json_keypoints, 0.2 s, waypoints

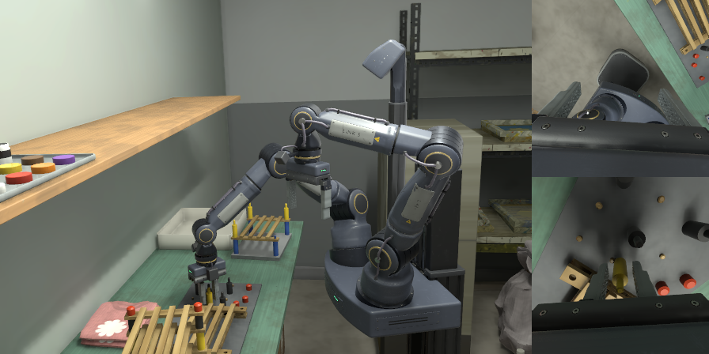R 556 -68 40, 0 0 -100, -90 -44 0, 33. L 297 243 410, 0 0 -100, 50 -87 0, 110. Base. Camera 556 1429 793, -13 -96 -24, -99 14 -4
{"right": {"points": [556.3, -68.1, 160.4, 580.2, -56.3, 40.4, 532.2, -80.0, 40.4]}, "left": {"points": [297.3, 243.2, 529.7, 329.7, 186.4, 409.9, 264.9, 299.1, 409.5]}, "base": [0.0, 0.0, 0.000]}

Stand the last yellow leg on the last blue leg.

{"right": {"points": [556.0, -67.2, 160.7, 564.9, -63.2, 40.7, 546.5, -72.2, 40.8]}, "left": {"points": [297.4, 242.1, 529.8, 329.8, 185.4, 410.0, 265.0, 298.1, 409.7]}}
